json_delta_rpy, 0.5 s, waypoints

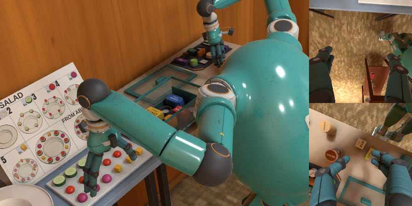R 331 -237 133, -20 -13 -97, -42 91 -3, 51, tips 0 -35 146, 12 34 147, -12 34 147. L 105 577 254, 0 0 -100, -1 -100 0, 126, tips 0 75 145, 12 -74 147, -12 -74 147. Base. Camera -556 1028 960, 60 -58 -55, -74 -66 -12

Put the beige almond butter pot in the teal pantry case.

{"right": {"position": {"x": -37.8, "y": -163.8, "z": -50.2}, "rotation": {"roll": 1.1, "pitch": 1.0, "yaw": 11.0}, "grip": 0.40, "thumb": {"thumb_x": 0.0, "thumb_y": -0.2, "thumb_z": 0.1}, "index": {"index_x": 0.0, "index_y": -0.3, "index_z": 0.0}, "middle": {"middle_x": 0.0, "middle_y": -0.3, "middle_z": 0.0}}, "left": {"rotation": {"roll": 0.1, "pitch": 0.0, "yaw": 0.0}}, "base": {"forward": 0.0, "left": -0.1, "turn_left": 0.0}}
